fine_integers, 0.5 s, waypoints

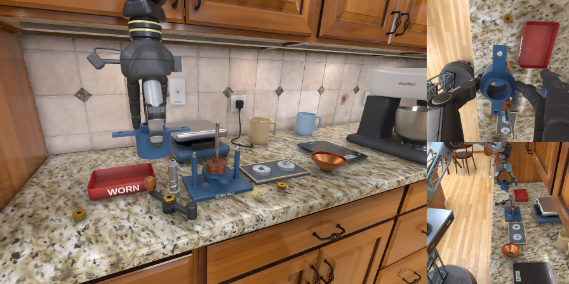R 475 610 1114, 0 0 -100, 98 22 0, 67, tips 0 -47 175, 30 95 176, 0 44 178, -30 95 176. Camera 24 553 1234, 94 -15 -31, -16 -99 2
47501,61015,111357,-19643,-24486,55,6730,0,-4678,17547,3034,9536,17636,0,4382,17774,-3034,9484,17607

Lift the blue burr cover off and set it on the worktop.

43284,68353,102988,-19778,-24457,-88,5236,0,-2478,17147,3034,9587,17618,0,933,16872,-3034,9585,17571
